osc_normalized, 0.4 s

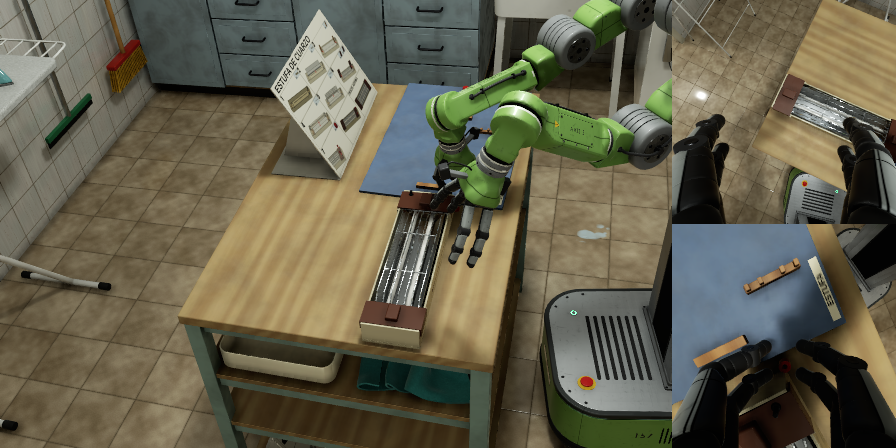R 478 3 50, -12 -15 -98, -79 61 0, 26, tips 19 -21 147, 18 21 147, -18 21 147, -18 -21 147. L 504 400 274, 43 8 -90, 21 -98 1, 126, tips 18 74 147, 18 -74 147, -18 -74 147, -18 74 147. Base. Camera 527 1486 1246, 13 -75 -65, -99 -9 -10

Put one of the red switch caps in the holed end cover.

[0.002, 0.009, -0.162, -0.003, 0.006, -0.002, 0.78, 0.000, 0.041, 0.000, 0.000, -0.047, 0.000, 0.000, -0.045, 0.000, 0.000, 0.038, 0.000, 0.000, 0.000, 0.000, 0.000, 0.000, 0.000, -1.00, 0.000, 0.000, 0.000, 0.000, 0.000, 0.000, 0.000, 0.000, 0.000, 0.000, 0.000, 0.000, 0.000, 0.000, 0.000]
